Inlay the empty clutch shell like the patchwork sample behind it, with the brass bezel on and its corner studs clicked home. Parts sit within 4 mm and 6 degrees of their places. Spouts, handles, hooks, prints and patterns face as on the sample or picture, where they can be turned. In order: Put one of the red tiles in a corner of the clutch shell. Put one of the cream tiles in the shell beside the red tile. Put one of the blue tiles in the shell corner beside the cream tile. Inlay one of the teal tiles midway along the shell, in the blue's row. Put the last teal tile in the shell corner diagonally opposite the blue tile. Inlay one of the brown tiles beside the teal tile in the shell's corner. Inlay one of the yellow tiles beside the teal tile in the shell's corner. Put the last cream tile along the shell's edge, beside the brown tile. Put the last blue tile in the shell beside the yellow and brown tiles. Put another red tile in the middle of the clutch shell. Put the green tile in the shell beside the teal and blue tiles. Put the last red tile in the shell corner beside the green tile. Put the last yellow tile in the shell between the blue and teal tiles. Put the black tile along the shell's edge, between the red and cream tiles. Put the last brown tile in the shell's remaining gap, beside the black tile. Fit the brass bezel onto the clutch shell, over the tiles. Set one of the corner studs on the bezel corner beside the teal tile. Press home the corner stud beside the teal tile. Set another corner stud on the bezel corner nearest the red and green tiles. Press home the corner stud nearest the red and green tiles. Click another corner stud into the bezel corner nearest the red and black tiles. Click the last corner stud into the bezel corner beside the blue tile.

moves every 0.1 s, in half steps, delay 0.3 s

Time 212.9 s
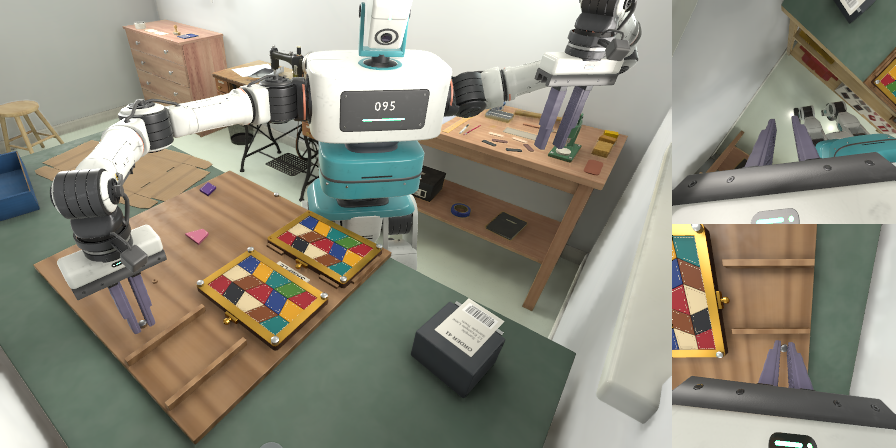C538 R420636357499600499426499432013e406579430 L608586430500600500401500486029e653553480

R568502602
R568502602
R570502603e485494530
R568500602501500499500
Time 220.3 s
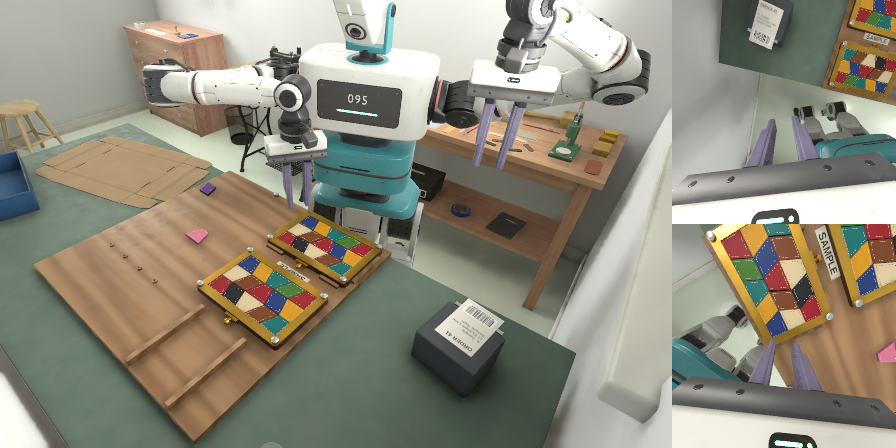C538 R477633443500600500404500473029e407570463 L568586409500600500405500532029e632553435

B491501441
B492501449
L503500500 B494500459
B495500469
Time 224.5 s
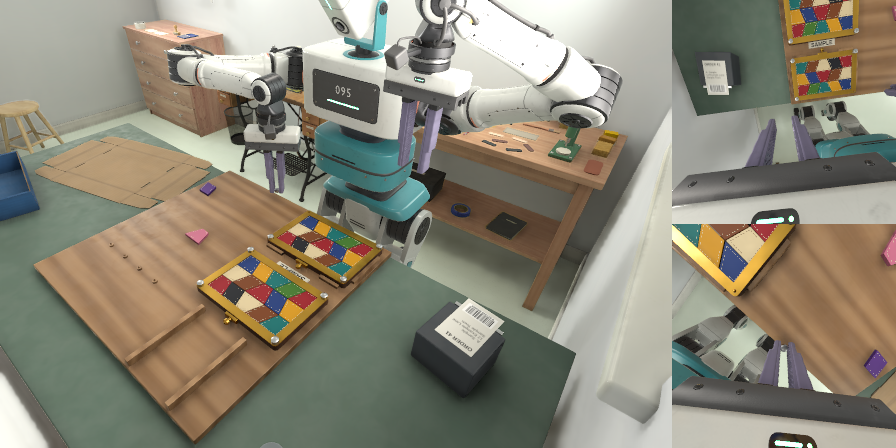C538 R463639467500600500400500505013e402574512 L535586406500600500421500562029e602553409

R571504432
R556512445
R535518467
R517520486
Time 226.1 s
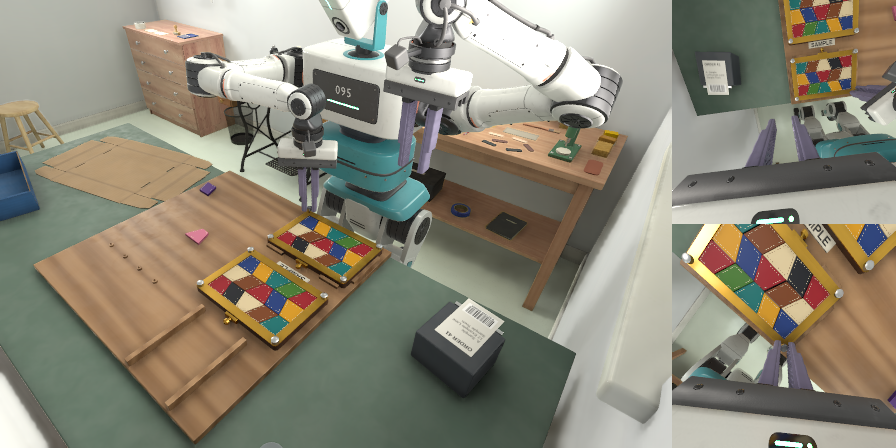C538 R485639445500600500400500505013e422572486 L536586406500600500421500562029e602553409

R500512500
R500514500
R500522500
R500522500
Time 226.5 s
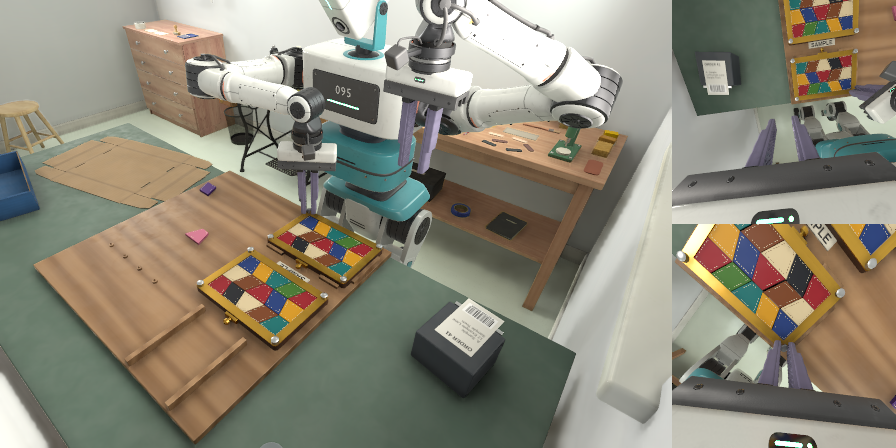C538 R484641445500600500400500505013e422573486 L536586406500600500421500562029e602553409

R500518500
hold
hold
R500510500
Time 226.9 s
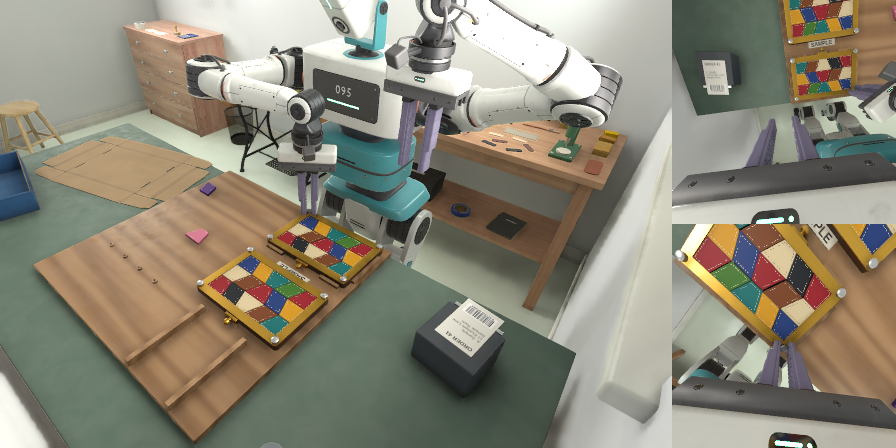C538 R484641445500600499400500505013e421574486 L536586407500600500421500562029e602553409

R500504500
R500498500
R500494500
R500496500
R500500500500500500513
hold
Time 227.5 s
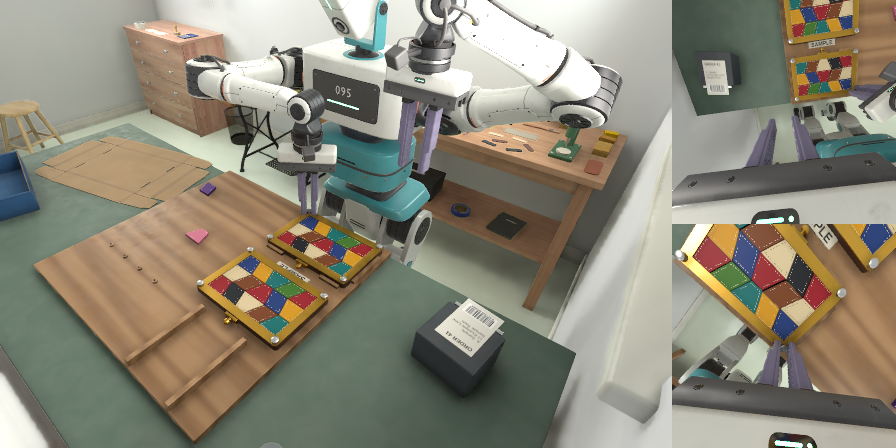C538 R484641445500600500400500505013e422574486 L536586406500600500421500561029e602553409

hold
hold
hold
hold
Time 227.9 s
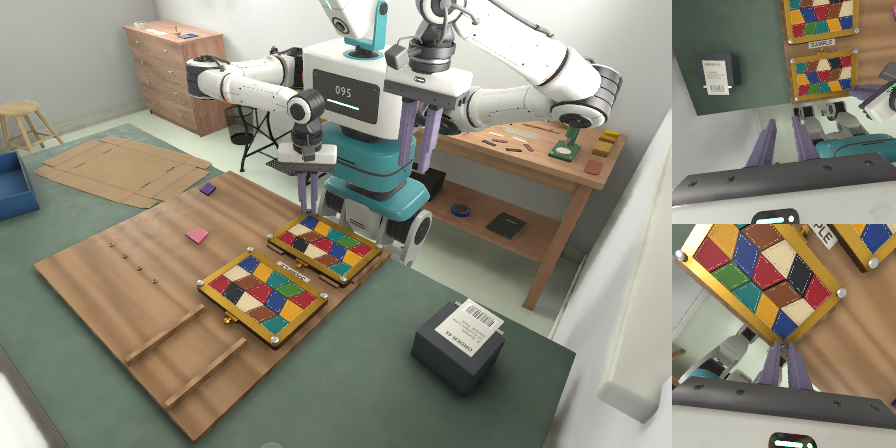C538 R484641445500600500400500505024e421574486 L536586406500600500421500562029e602553409

R500480500
R497454503
R487428510500506500500
R476412519500510500540
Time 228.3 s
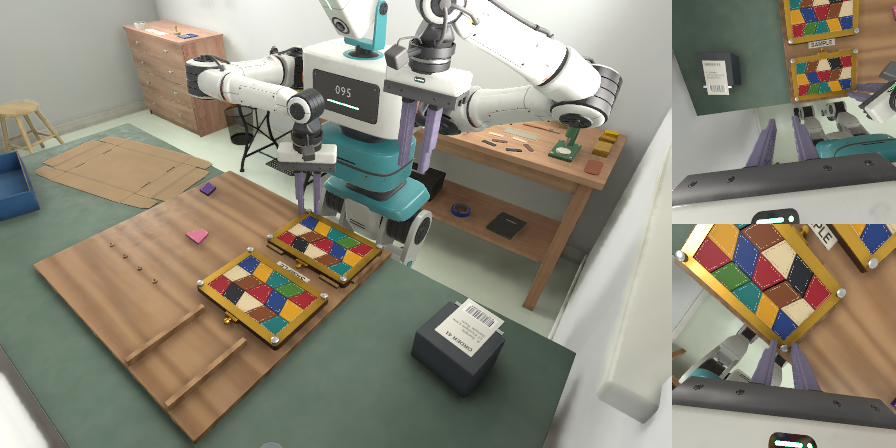C538 R484641445500600500400500505026e422574486 L536586406500600500421500562029e602553409

R460408530500514500540e474448541
R448414539501516501540
R443418545501518501540
R440420545501518501540e467452568
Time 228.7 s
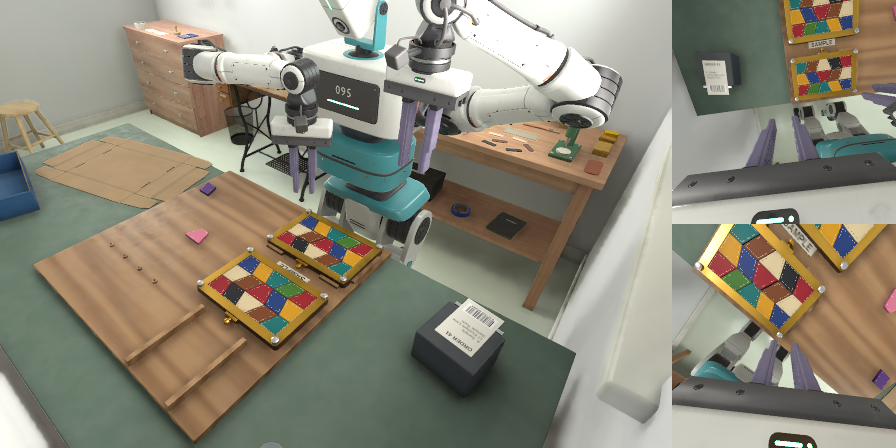C538 R479622449500600499401500512026e418563492 L536586406500600500421500562029e602553409

R437424548501520499531e470446580
R434428551503522500500e475448584
R429436554501522501500e476458588
R427446555501522501500e478466595
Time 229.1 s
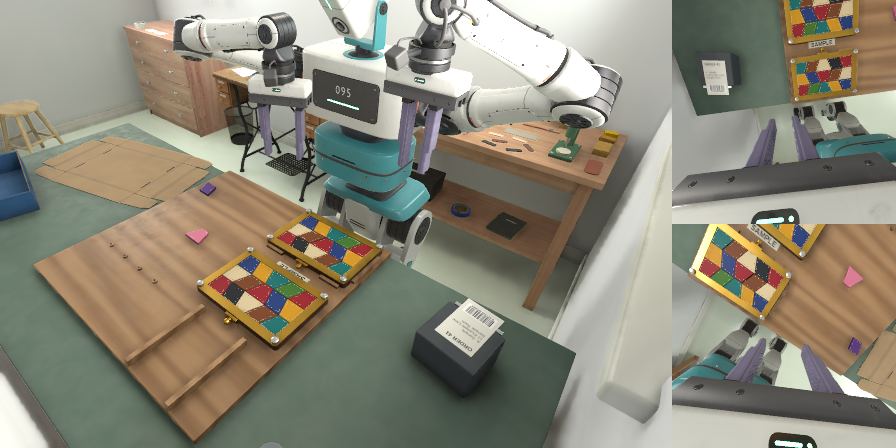C538 R467604459500600499403501526066e411553508 L536586406500600500421500562029e602553409

R423456559501522501500e480476598
R419462561501522501500e483486601
R416470564501520501500e485498599
R415478565500520500500e488506596
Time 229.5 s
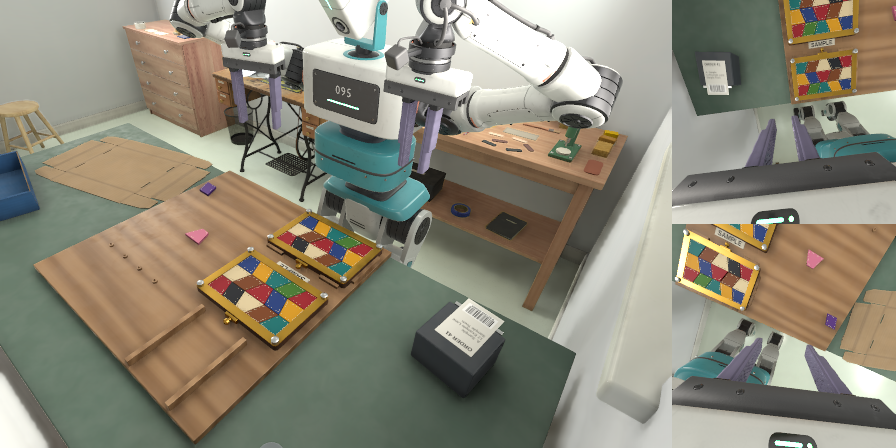C538 R451592472500600499409500541080e406546529 L536586406500600500421500562029e602553409

R413486567501518501500e492512595
R415492565501516501500e499514588
R423496556501514501500e498522571
R436498549501510501500e500522555
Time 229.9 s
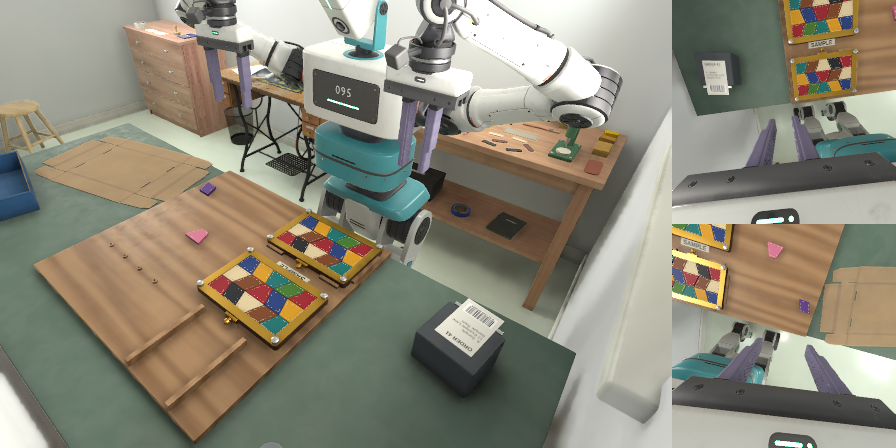C538 R435587484500600499416501553080e404546545 L536586406500600500421500562029e602553409

R453500535501506501500e502512538
R472500520501504501500e503504523
R487500510
hold
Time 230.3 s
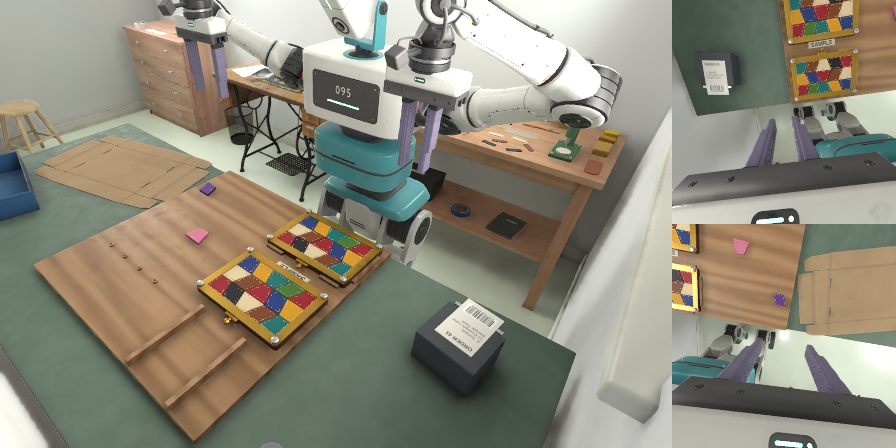C538 R419586497501600499421501561080e404551564 L535586406500600500421500562029e602553409

hold
hold
hold
hold
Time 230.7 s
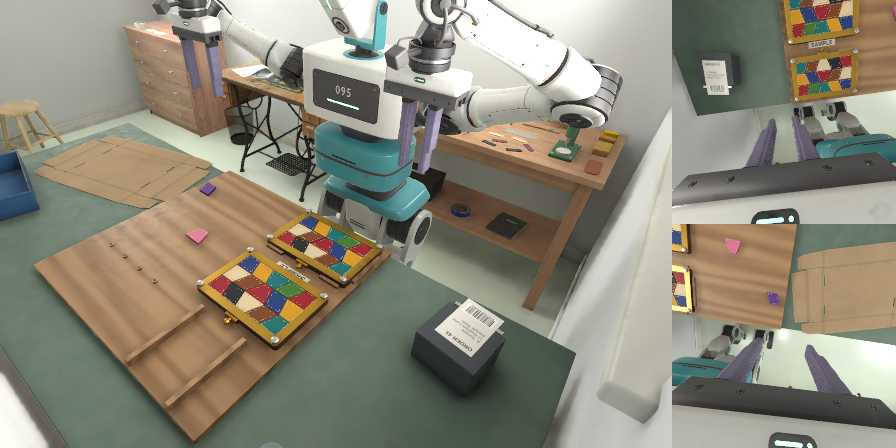C538 R417586499500600500421500562080e404551565 L536586406500600500421500562029e602553409

hold
hold
hold
hold
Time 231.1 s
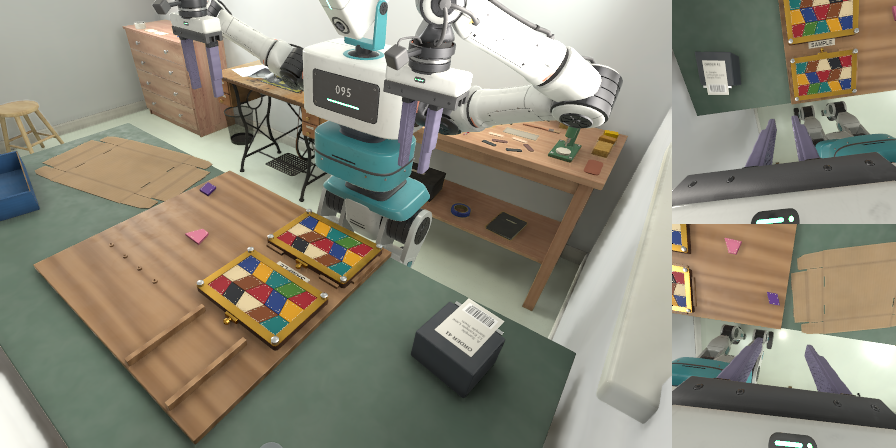C538 R417586499500600500421500562080e404551565 L536586406500600500421500562029e602553409

hold
hold
hold
hold
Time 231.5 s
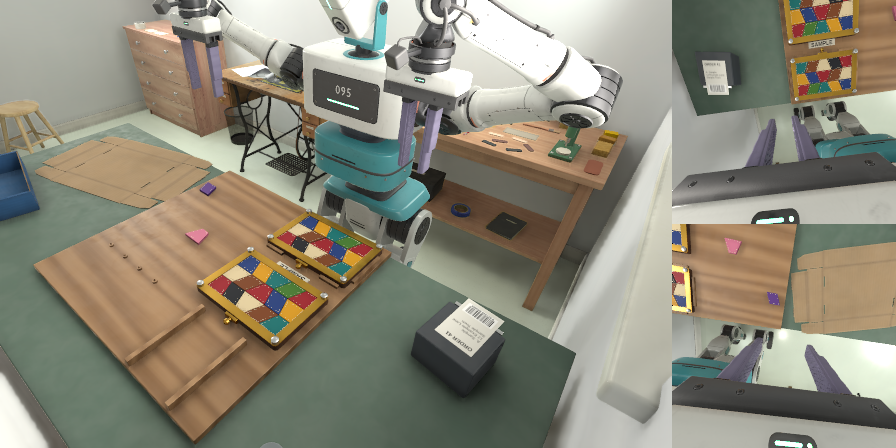C538 R417586499500600500421500562080e404551565 L536586406500600500421500562029e602553409

done
